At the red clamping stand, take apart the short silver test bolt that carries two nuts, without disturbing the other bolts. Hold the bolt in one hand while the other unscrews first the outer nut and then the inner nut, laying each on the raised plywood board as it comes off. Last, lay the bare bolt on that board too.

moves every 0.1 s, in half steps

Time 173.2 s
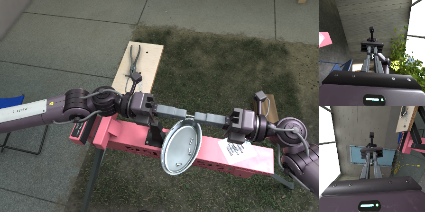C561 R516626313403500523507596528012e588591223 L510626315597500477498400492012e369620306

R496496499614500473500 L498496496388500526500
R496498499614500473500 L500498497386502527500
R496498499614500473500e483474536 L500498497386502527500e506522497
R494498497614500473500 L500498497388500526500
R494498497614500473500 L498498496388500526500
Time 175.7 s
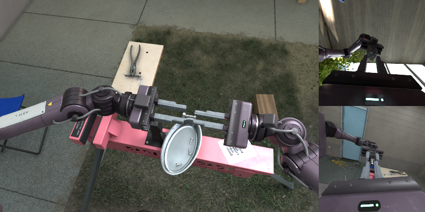C561 R515626313403500523522479595012e586587227 L510626315597500476523483596025e369630304

R497498497389500527500 L497500497611500473500e500476506
R499496499390500526500 L497498497611498473500
R498498496389500524500e508522486 L497498497612498472500
R498498496388502526500 L497498497612500472500
R497498497388502526500 L499498499612500474500e504470507
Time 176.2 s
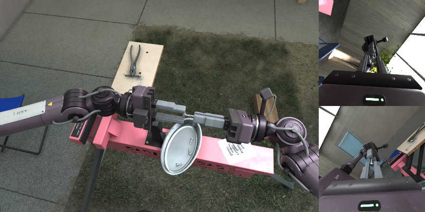C561 R515626313403500523515577561012e589595221 L510626315597500476507405529025e368624305

R497500497388500526500 L499498499612500474500
R499498499389500527500 L497498497611500473500
R499498499389500527500 L496500499611500473500
R498498496388500526500 L497500497612500472500e502476504
R498498496388500526500 L499498499612500472500
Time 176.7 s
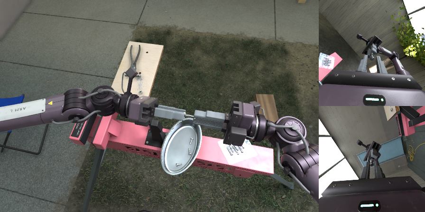C561 R515626313403500523490591460012e591602217 L510626315597500476483430430025e369617306

R497498497390500526500 L499498499611500473500
R497498497389500527500 L497498497611500473500
R497498497388500526500 L497498497612500472500e509472505
R497498497388500526500e500498506 L497500497611500473500
R498498496389500527500 L499498499611500473500
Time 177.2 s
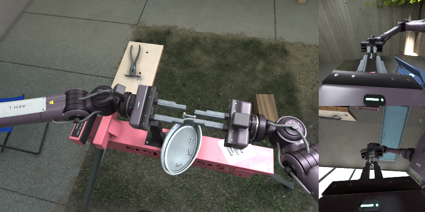C561 R515626313403500523477505403012e591605216 L510626315597500477478532408025e370610306

R497498497389500527500e499496507 L497498497612500472500
R497498497388500526500 L497498497612500472500
R497498497393500525500e499494507 L497498497607500475500
R498500496421500519500 L499500499580500482500
R497498497449500513500 L499500499552500489500
